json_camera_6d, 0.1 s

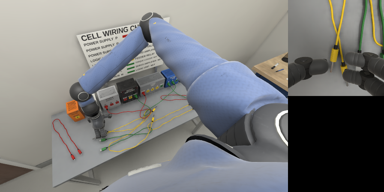R -268 220 808, 0 64 77, 19 76 -63, 22, tips 0 -23 159, 15 22 160, -15 22 160. Base. Head -26 52. Camera 826, 0 -62 -79
{"arm": {"position": [-0.268, 0.220, 0.808], "rotation": [0.982, -0.146, 0.118, 0.188, 0.755, -0.628], "gripper": 0.022, "thumb": [0.000, -0.023, 0.159], "index": [0.015, 0.022, 0.160], "middle": [-0.015, 0.022, 0.160]}, "base": [0.000, 0.000, 0.000], "head": [-0.451, 0.899]}

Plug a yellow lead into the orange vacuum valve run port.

{"arm": {"position": [-0.262, 0.233, 0.830], "rotation": [0.993, -0.090, 0.078, 0.119, 0.757, -0.642], "gripper": 0.022, "thumb": [0.000, -0.023, 0.159], "index": [0.015, 0.021, 0.160], "middle": [-0.015, 0.021, 0.161]}, "base": [0.000, 0.000, 0.000], "head": [-0.452, 0.899]}
